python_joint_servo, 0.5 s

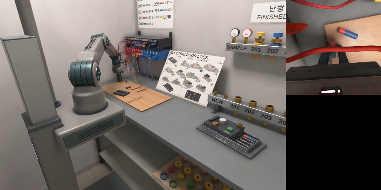R joints -52 71 -9 48 3 57 52, 549 518 25, 12 -1 -99, -8 -100 0, 22. Torso joints 544. Base. Camera -220 -750 511, 57 72 -40, 77 -64 -5
arm.servo_j([-0.905, 1.238, -0.155, 0.845, 0.061, 0.988, 0.907])
arm.gripper.move(0.022)
torso.move(0.544)
base.move(0.000, 0.000, 0.000)

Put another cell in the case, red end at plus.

arm.servo_j([-0.910, 1.227, -0.161, 0.866, 0.060, 0.971, 0.918])
arm.gripper.move(0.010)
